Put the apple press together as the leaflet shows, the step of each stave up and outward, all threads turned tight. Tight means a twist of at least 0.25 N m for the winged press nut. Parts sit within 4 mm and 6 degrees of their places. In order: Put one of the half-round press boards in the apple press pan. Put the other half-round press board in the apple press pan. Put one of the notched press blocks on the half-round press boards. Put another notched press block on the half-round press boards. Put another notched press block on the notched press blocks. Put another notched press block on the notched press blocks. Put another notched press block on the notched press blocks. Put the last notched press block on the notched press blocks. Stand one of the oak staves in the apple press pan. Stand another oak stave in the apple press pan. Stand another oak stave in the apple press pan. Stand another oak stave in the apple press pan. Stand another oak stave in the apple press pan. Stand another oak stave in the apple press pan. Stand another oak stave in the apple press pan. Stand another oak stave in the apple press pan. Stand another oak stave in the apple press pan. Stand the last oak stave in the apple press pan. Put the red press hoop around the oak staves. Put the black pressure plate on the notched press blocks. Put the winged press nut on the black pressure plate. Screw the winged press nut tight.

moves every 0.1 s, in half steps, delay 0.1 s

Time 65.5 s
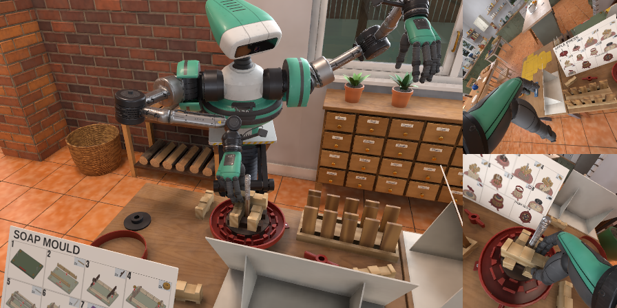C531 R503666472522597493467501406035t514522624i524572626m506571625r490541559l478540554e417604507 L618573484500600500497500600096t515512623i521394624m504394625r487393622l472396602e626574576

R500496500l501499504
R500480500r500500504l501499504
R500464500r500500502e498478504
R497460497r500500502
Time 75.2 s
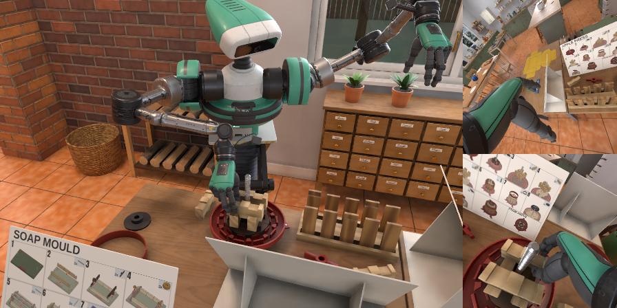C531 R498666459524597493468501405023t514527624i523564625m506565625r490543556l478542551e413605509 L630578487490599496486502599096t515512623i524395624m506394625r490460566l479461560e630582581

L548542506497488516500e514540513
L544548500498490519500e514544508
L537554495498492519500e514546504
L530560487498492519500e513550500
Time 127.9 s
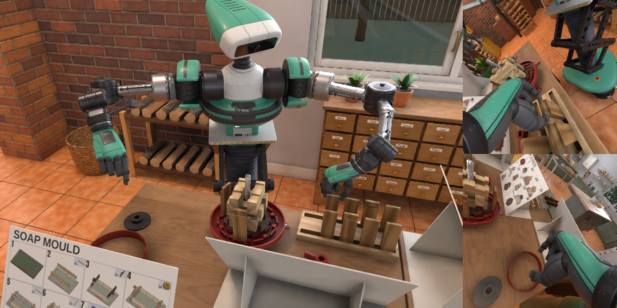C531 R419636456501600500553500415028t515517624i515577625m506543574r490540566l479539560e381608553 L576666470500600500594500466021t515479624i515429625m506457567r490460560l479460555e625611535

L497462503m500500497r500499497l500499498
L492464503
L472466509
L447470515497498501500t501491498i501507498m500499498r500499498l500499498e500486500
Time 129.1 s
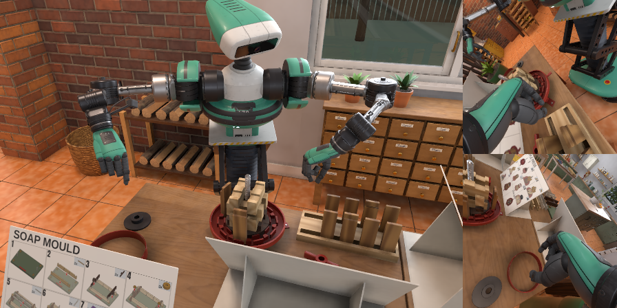C531 R419636456500600500553500415028t515517624i515577625m506543574r490540566l479539560e381609553 L560654474499600494594499467000t515462625i516444626m507456574r490460566l479461560e626608536

L507502499t500506500i499494500
L517506497t500513500i499487500
L532514493503500499500t500518500i499482500
L547520488505500498500t500516500i499484500
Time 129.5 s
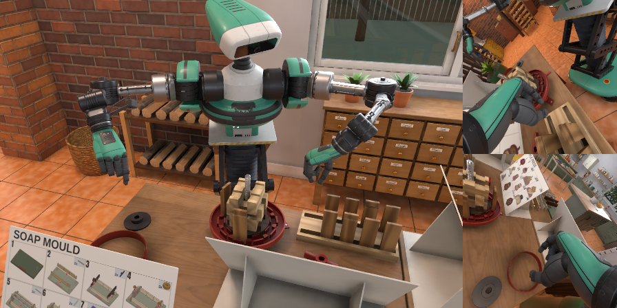C531 R419636456501600500553500415028t515517624i515577625m506543574r490540566l479539560e381609553 L563655473499600495594499467012t515472625i516434626m506456574r490460566l479461560e626608537

L553524485507500499500
L550522486507500499500
L541518488
L530512492503500499500
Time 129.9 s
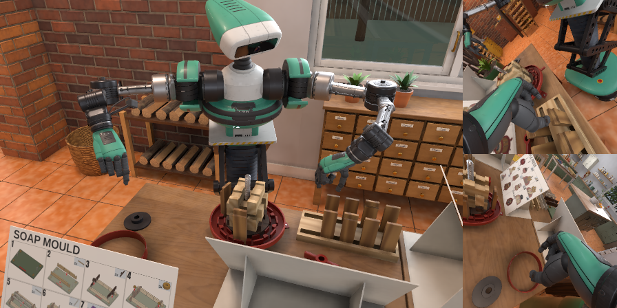C531 R419636456501600500553500415028t515517624i515577625m506543574r490540566l479539560e381609553 L573660470500600499594500467027t515482625i515424626m506456574r490460566l479461560e626610536

L520508496
hold
hold
hold
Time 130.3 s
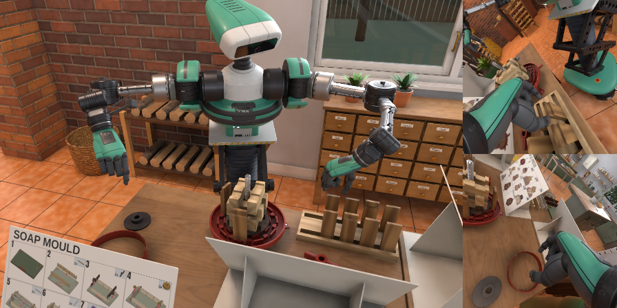C531 R419636456501600500553500415028t515517624i515577625m506543574r490540566l479539560e381609553 L576661470500600500594500467027t515482625i515424626m506456574r490460566l479461560e626610536

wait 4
L498514499
L496528498500498500500
L498532499
L500524500
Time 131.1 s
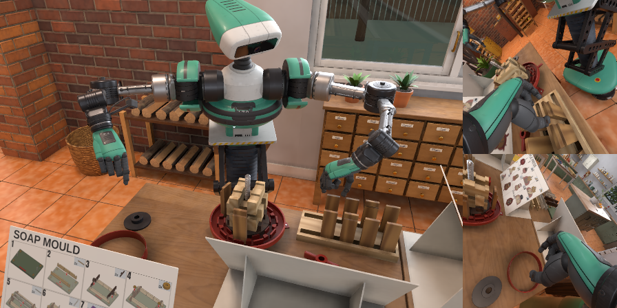C531 R419636456501600500553500415028t515517624i515577625m506543574r490540566l479539560e381609553 L575665470500600500595500468027t515482625i515424626m506456574r490460566l479461560e626612536

L500514500
hold
hold
hold
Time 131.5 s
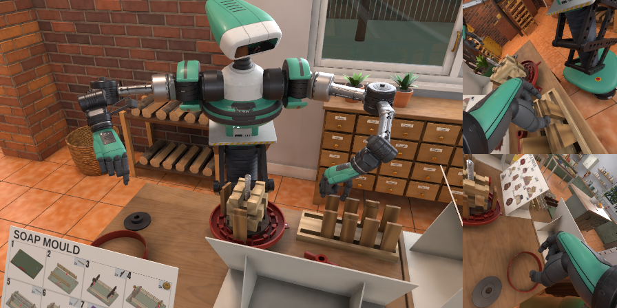C531 R419636456501600500553500415028t515517624i515577625m506543574r490540566l479539560e381609553 L575667470500600500595500468027t515482625i515424626m506456574r490460566l479461560e625612536

Lt500493500i500507500
hold
Lt500493500i500508500
Lt500495499i501507499
Lt501488497i502513497m500500498r500500498l500499498
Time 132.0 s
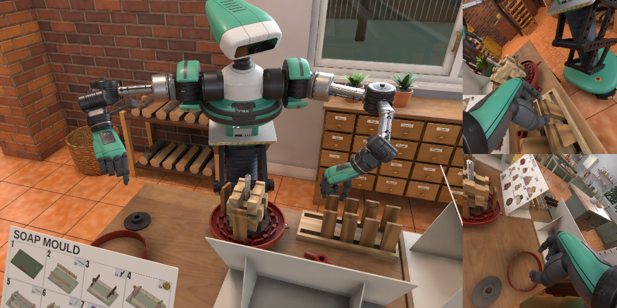C531 R419636456501600500553500415028t515517624i515577625m506543574r490540566l479539560e381609553 L575667470500600500595500468022t515479625i515428626m507456574r490460566l479461560e625612536

Lt501482495i502518494m500500497r500500497l501500497
L500498500t501480495i502518495m500500497r500500497l501500497
Lm500500497r500500497l501500497e500492500
L500488500m500500497r500500497
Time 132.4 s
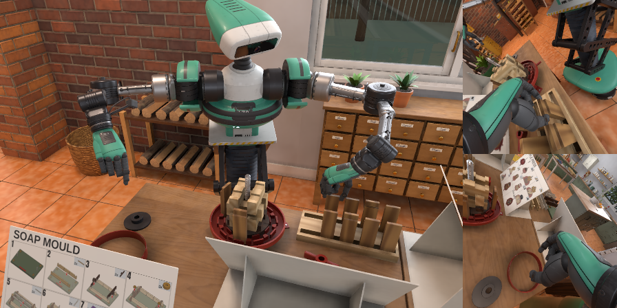C531 R419636456501600500553500415028t515517624i515577625m506543574r490540566l479539560e381609553 L575667470500600500595500468021t515478624i515429625m507456570r490460562l479461556e625612536

L500472500m500500497r500500497l500500498
L497462501t502481496m500500497r500500497l500500498
L495462502
L476466509m500500497r500499497l500499498
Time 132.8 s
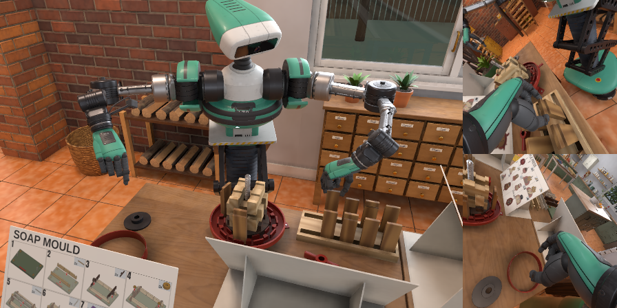C531 R419636456501600500553500415028t515517624i515577625m506543574r490540566l479539560e381609553 L575661470500600500595500468021t515478625i515429625m507456566r490460559l479461553e626610536

L452466518497500501500
L421466528492500503500
L398464537487500505500m500499498r499499499l500499499e505486509
L382468543484498506500e501486503
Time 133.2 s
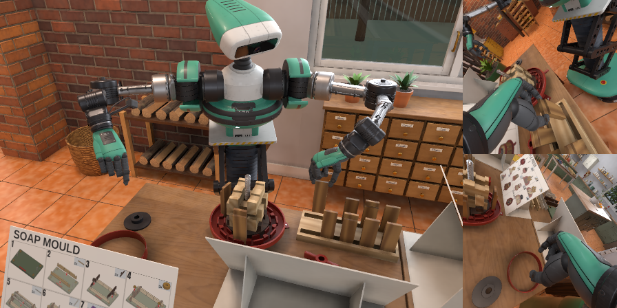C531 R419636456500600500553500415028t515517624i515577625m506543574r490540566l479539560e381609553 L560654475498600495595500468021t515478625i515429625m507456564r490459557l479459552e626608537

L377472543482498505500e496490494
L375482542481498507500r500498499l500499499e490490484
L375492542481500507500e485492475
L386504538484500506500e479492469
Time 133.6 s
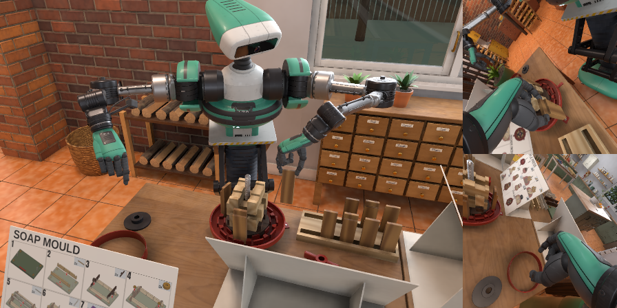C531 R419636456501600500553500415028t515517624i515577625m506543574r490540566l479539560e381609553 L535650483495598482595499469021t515478625i515429625m507455563r490457556l478458551e624606533

L403512530489500506500e475496464
L427512520e477494470
L450512513
L468510507
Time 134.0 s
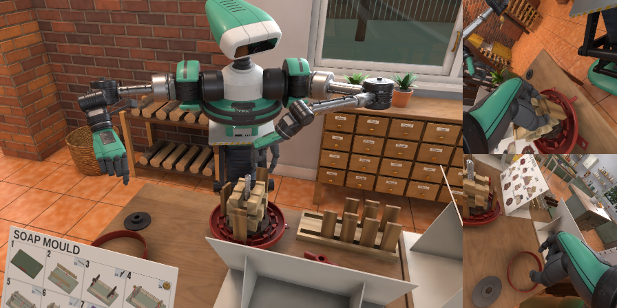C531 R419636456501600500553500415028t515517624i515577625m506543574r490540566l479539560e381608553 L519652488493597477595500469021t515478625i515429625m507455563r490457556l478458550e618604527

L478510505
L488506503
R500498500
hold
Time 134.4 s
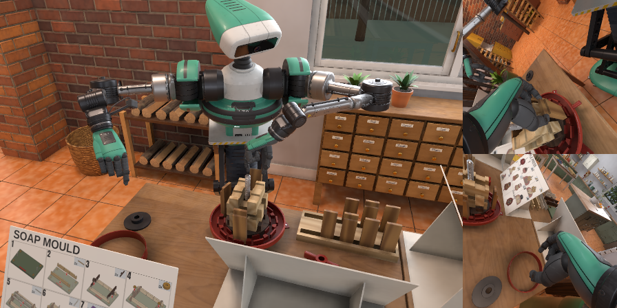C531 R419636456501600500553500415028t515517624i515577625m506543574r490540566l479539560e381609553 L515654488492597477595500469021t515478625i515429625m507455563r490457556l478458550e617605525

hold
L500498500
L501500498
L500504496
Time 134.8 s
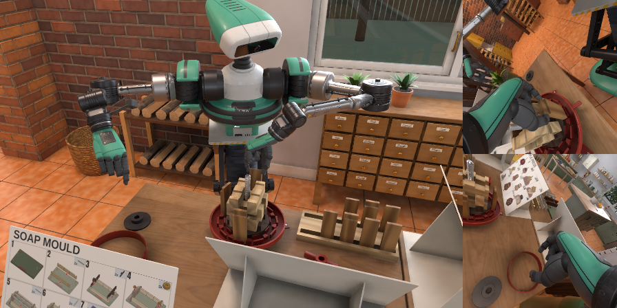C531 R419636456501600500553500415028t515517624i515577625m506543574r490540566l479539560e381608553 L516654488492597477595500469021t515478625i515429625m507455563r490457556l478458550e617605525

L499510493499500502500
L501510498
L503508503502500501500
L499506497508500497500
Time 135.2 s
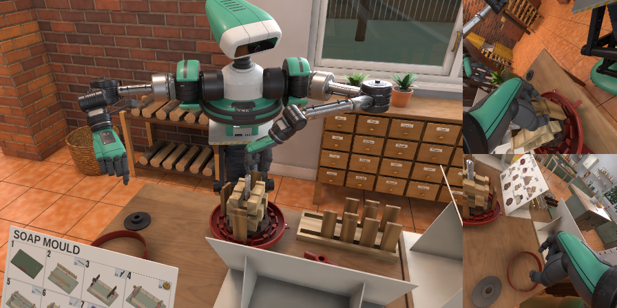C531 R419636456501600500553500415028t515517624i515577625m506543574r490540566l479539560e381609553 L516655488491597477595501469021t515478625i515429625m507455563r490457556l478458550e617606525

L496506485515500496500
L493508477519500493500
L492510474519500493500
L491510481515500496500
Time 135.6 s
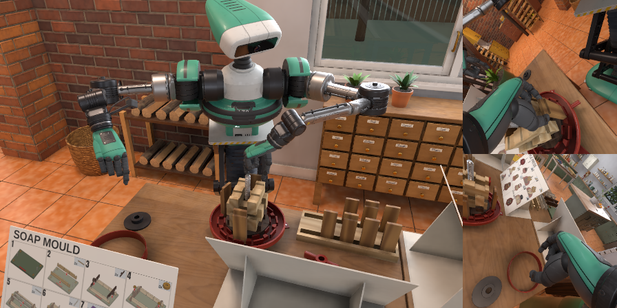C531 R419636456500600500553500415028t515517624i515577625m506543574r490540566l479539560e381609553 L515658484496599489595501469021t515478625i515429625m507455563r490457556l478458550e612607520

L495510487511500496500
L498506495505500498500
L501502498
hold
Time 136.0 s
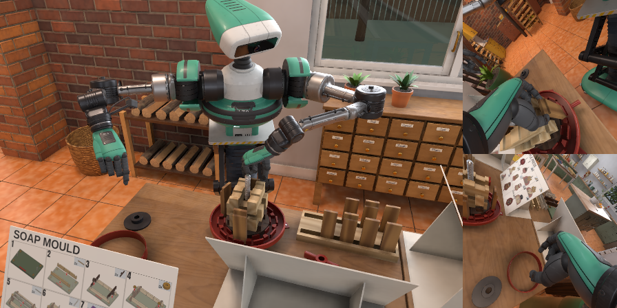C531 R419636456501600500553500415028t515517624i515577625m506543574r490540566l479539560e381609553 L514659483497600494595501469021t515478625i515429625m507455563r490457556l478458550e609608517

hold
Lt500490498i501509498
Lt500501500i500501500
Li500499500
Lt500501500i500499500
Lt500501500i500498500
Lt500502500i500498500
Lt500503500i500496500m500501504r500502504l500502503
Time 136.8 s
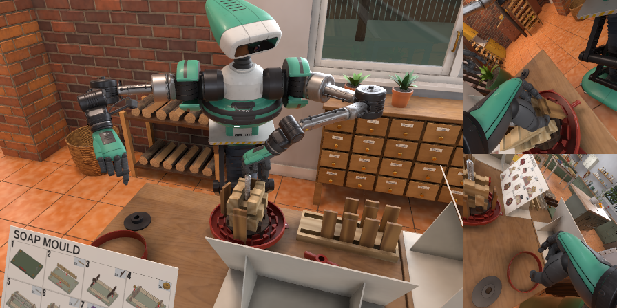C531 R419636456501600500553500415028t515517624i515577625m506543574r490540566l479539560e381609553 L514659483497600494595501469025t515481625i515426626m507455563r490457556l478458550e609608517

Li500497500m500502507r500501504l500501503
Lt500501500m500502507r500502507l501502506
Lm500500506l501501503
L501492503m500499505r500500503
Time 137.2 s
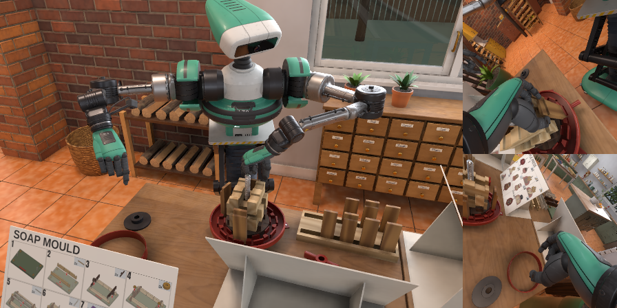C531 R419636456501600500553500415028t515517624i515577625m506543574r490540566l479539560e381609553 L514659483497600494595501469028t515483625i515423626m507458570r490459562l478460556e609608517

L502476505i500501500r500500502l500500502
L504464506r500500502e505482504
L508466506e509480509
L525474498r500500501l500500502
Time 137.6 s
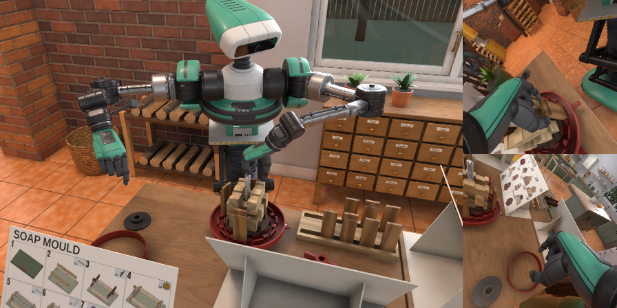C531 R419636456501600500553500415028t515517624i515577625m506543574r490540566l479539560e381609553 L514654484497600494595501469028t515483625i515424626m507456574r490459565l478460558e610605518

L549480483
L578490463502500501500
L603498448504500500500
L617506437503502497500e524508524
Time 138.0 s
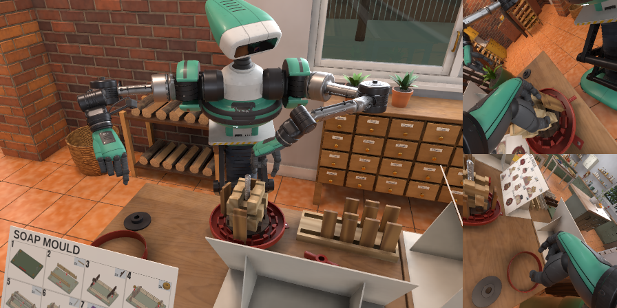C531 R418636456501600500553499415028t515517624i515577625m506543574r490540566l479539560e381609553 L526651479497600494595501469028t515483625i515424626m507456574r490459566l478460559e616606523

L619516431503502497500e512506512
L615524427503502497500e499508497
L612530423506502496500e487512485
L601532427e479510477
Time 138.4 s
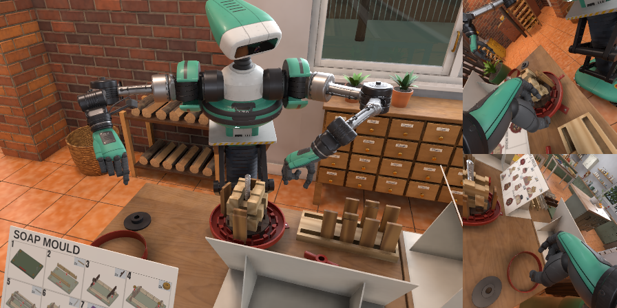C531 R419636456501600500553499415028t515517624i515577625m506543574r490540566l479539560e381609553 L551655464498600498595501468028t515483625i515424626m507456574r490459566l478460559e617608524

L586528436502502496500
L564520452
L544514467
L524508480501500498500
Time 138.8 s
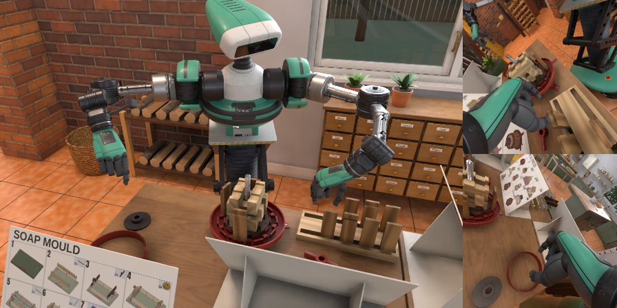C531 R419636456500600500553500415028t515517624i515577625m506543574r490540566l479539560e381609553 L568660452499600500594501467028t515483625i515424626m507456574r490459566l478460559e613610520

L510504492
hold
hold
hold
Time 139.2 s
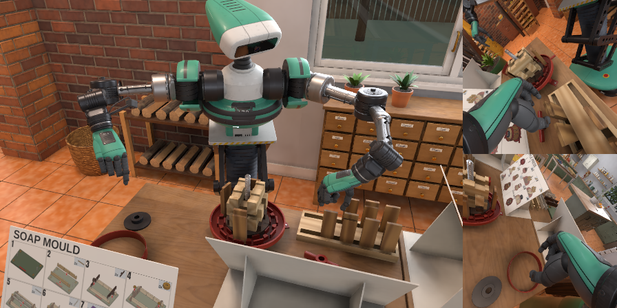C531 R419636456501600500553500415028t515517624i515577625m506543574r490540566l479539560e381609553 L569661451500600500594501467028t515483625i515424626m507456574r490459566l478460559e612610519

L497512501499500497500
L497526501
L497532501
L500526500
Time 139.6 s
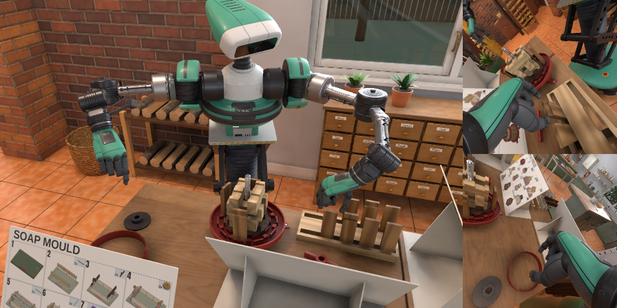C531 R419636456501600500553500415028t515517624i515577625m506543574r490540566l479539560e381609553 L569665451501600500594499467028t515483625i515424626m507456574r490459566l478460559e612612519

hold
L500504500
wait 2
Lt500494500i500506500
hold
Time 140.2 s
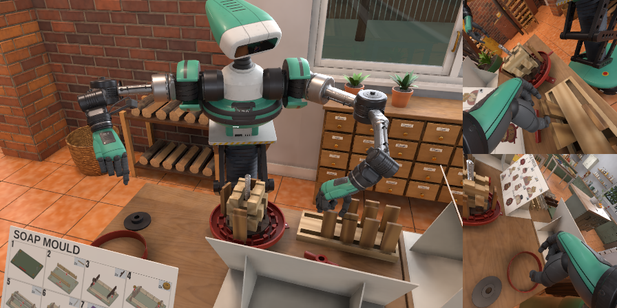C531 R419636456501600500553500415028t515517624i515577625m506543574r490540566l479539560e381609553 L569667451501600500594499467028t515483625i515424626m507456574r490459566l478460559e611613519

Lt500495500i500506500
Lt500497499i501505499
Lt501490498i502511498m500500498r500500499l501500498
Lt501483496i502516496m500500497r500500497
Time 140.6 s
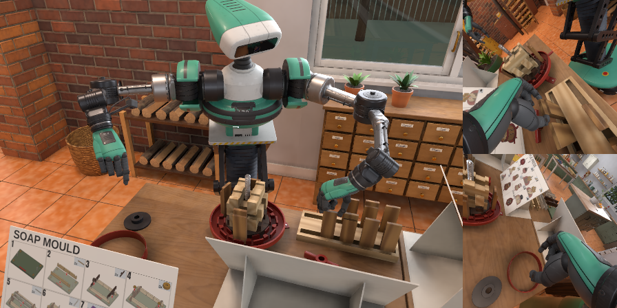C531 R419636456501600500553500415028t515517624i515577625m506543574r490540566l479539560e381609553 L569667451501600500594499467023t515480625i515428626m507456574r490459565l478460559e611613519

Lt501482496i502517496m500500497l501500497
L502496501t501481496i502518495m500500497r500500497
L502488501m500500497r500500497l501500498
L500474500m500500497l500500498
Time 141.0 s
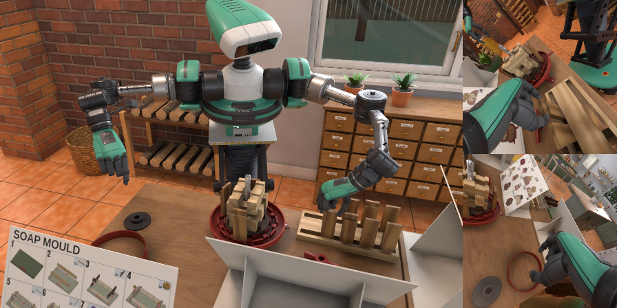C531 R419636456501600500553500415028t515517624i515577625m506543574r490540566l479539560e381609553 L569667451501600500594499467021t515479624i515429625m507456570r490460562l479460556e612612519

L497466501m500500497r500500497l500500498
L496464505
L488468517m500500497r500499497l500499498e511482509
L474470532e519482517
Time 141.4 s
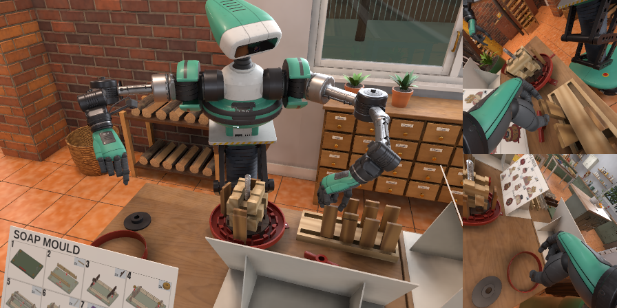C531 R419636456501600500553500415028t515517624i515577625m506543574r490540566l479539560e381609553 L568660452501600500594499467021t515479624i515429625m507456566r490460559l479460554e613610520

L454470552e526486525
L435468571t502482496m500499498r500499499l500499498e530488531
L422468585e529488533
L415468591
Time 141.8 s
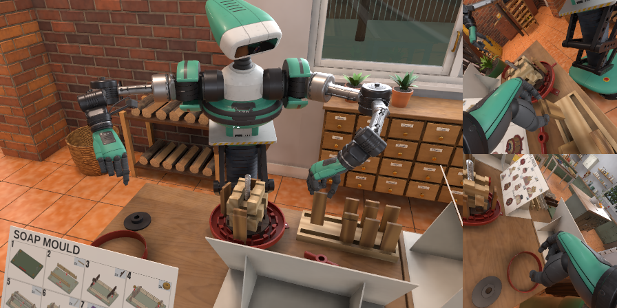C531 R419636456501600500553500415028t515517624i515577625m506543574r490540566l479539560e381609553 L558654463501600499594499467021t515479624i515429625m507456564r490458557l478459551e618607526

L410472591r499499499
L407478589502500501500
L403482583497490501500e504486506
L398488579492474503500e505482509
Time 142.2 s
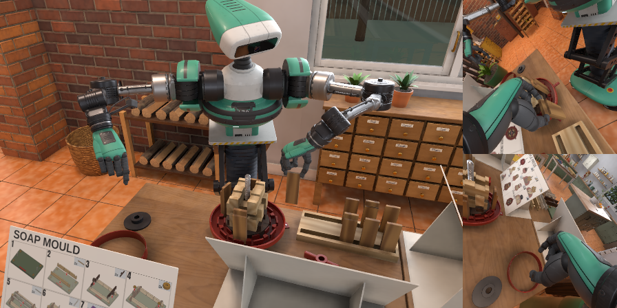C531 R419636456501600500553500415028t515517624i515577625m506543574r490540566l479539560e381609553 L539649482501600499595499467021t515479624i515429625m507455563r490457556l478458551e620605529

L393496570486456502500e502478505
L388504559481446502500e489466491
L389508542479444503500e466460469
L395510523479450503500e445452451
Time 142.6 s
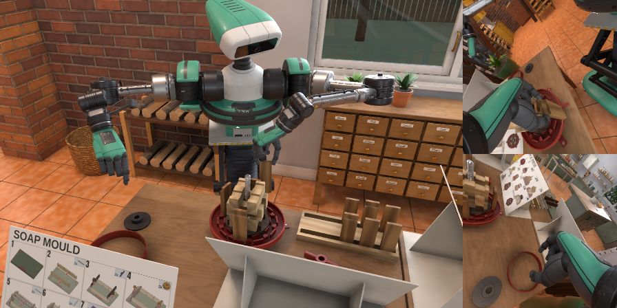C531 R419636456500600500553500415028t515517624i515577625m506543574r490540566l479539560e381609553 L518648495503599489600497498021t515479624i515430625m507455563r490457556l478458551e617598526

L411512501482456501500e432460443
L434514481485464500500e433470450
L458514468487474499500e449482463
L478512466492484499500
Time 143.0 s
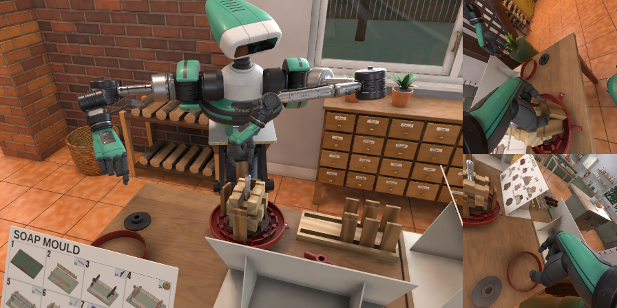C531 R418636456501600500553500415028t515517624i515577625m506543574r490540566l479539560e381609553 L501651494508597479596498527021t515479624i515430625m507455563r490457556l478458551e604592517

L489508471496492500500
L496506480
L499502488
L499500493
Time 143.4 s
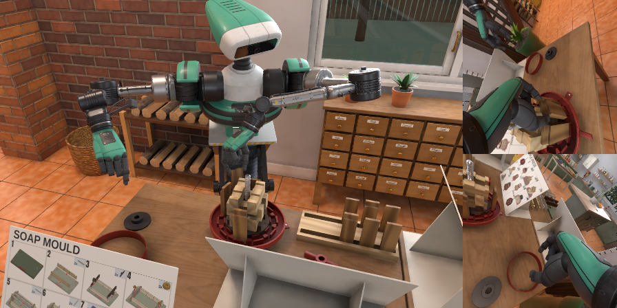C531 R419636456501600500553500415028t515517624i515577625m506543574r490540566l479539560e381609553 L499653489509597477595499532021t515479624i515430625m507455563r490457556l478458551e602592515

L499500497
hold
hold
L503504499499502502500
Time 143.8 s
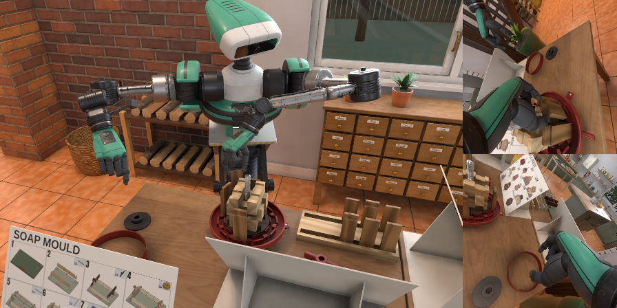C531 R419636456501600500553500415028t515517624i515577625m506543574r490540566l479539560e381609553 L499653488509597477595499531021t515479624i515430625m507455563r490457556l478458551e602592515

L503510497498506504500
L502512501
L500508504502502501500
L501506498510500502500
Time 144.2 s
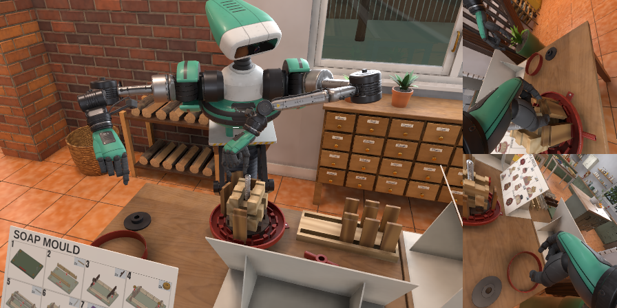C531 R419636456501600500553500415028t515517624i515577625m506543574r490540566l479539560e381609553 L499655488507597476596501529021t515479624i515430625m507455563r490457556l478458551e603594515

L504506486515500505500
L506508476517500506500
L509510476517500506500
L507512479515500507500
